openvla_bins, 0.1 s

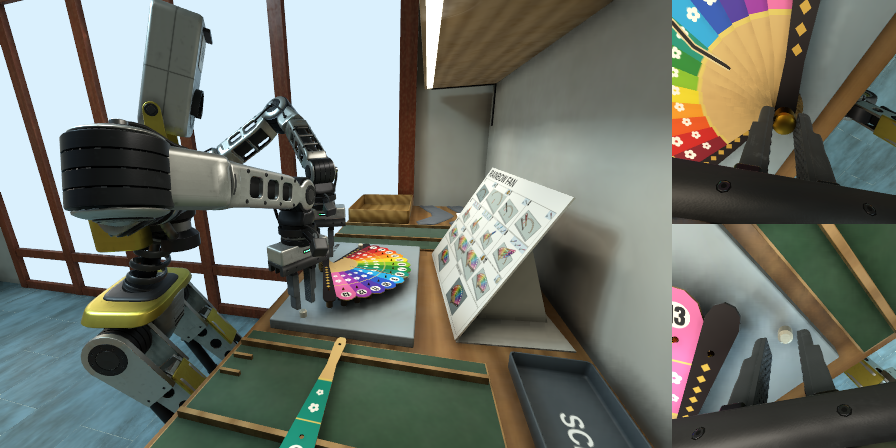R -65 147 610, 4 96 27, -71 22 -67, 25. L -28 73 806, 4 96 27, -100 5 0, 19. Base. Camera 1186, -4 -96 -27

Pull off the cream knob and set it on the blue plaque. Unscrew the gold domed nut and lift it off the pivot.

128 128 128 128 128 128 58 128 128 128 130 167 139 71 128 128 128
